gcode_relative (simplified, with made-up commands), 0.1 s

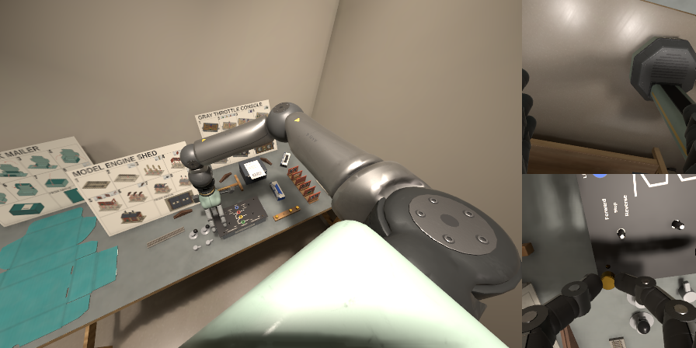R 538 -95 74, 1 -2 -100, -97 24 -1, 9, tips 0 -15 145, 23 78 145, 0 12 146, -23 87 141. L 318 485 383, 0 0 -100, 0 -100 0, 126, tips 0 76 145, 23 -74 147, 0 -74 147, -23 -74 147. Base. Head -34 49. Camera 119 -42 738, 54 -37 -75, -57 -82 0

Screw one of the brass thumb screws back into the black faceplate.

T1 G91 G1 X-0.3 Y-0.6 Z-2.6 A0.0 B0.0 C0.0 S0.0
